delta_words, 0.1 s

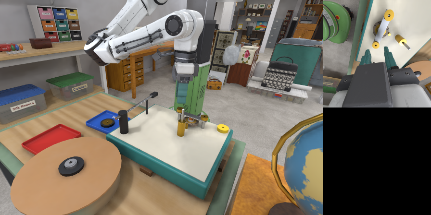R 75 242 533, 0 100 -1, 1 -1 -100, 40. Base. Camera 1208, 2 47 88, 100 -4 0

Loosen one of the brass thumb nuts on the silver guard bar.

R right 3 down 14 away 4 cw 4 B500500500
